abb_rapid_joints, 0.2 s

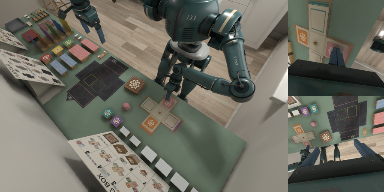R joints 139 29 -124 71 -49 99 -148, 499 -224 1219, 0 0 -100, 0 -100 0, 110. L joints 80 43 -110 133 -140 80 11, 374 139 849, 44 1 -90, -90 -2 -44, 0. Torso joints 387. Base. Camera 753 365 1643, -32 -38 -87, -67 74 -8
T_ROB_R: MoveAbsJ [139.1,29.2,-124.0,70.6,-49.4,99.3,-148.2], vmax, fine, tool0;
T_ROB_R: g_MoveTo 110.0;
T_ROB_L: MoveAbsJ [80.3,42.9,-109.8,132.9,-140.1,80.0,10.9], vmax, fine, tool0;
T_ROB_L: g_MoveTo 0.2;
Set_torso [387.2];
Set_base [0.0,0.0,0.0];

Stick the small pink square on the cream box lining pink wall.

T_ROB_R: MoveAbsJ [139.1,29.2,-124.0,70.5,-49.4,99.3,-148.2], vmax, fine, tool0;
T_ROB_L: MoveAbsJ [80.1,43.0,-109.6,131.7,-138.4,78.7,9.7], vmax, fine, tool0;
T_ROB_L: g_MoveTo 0.0;
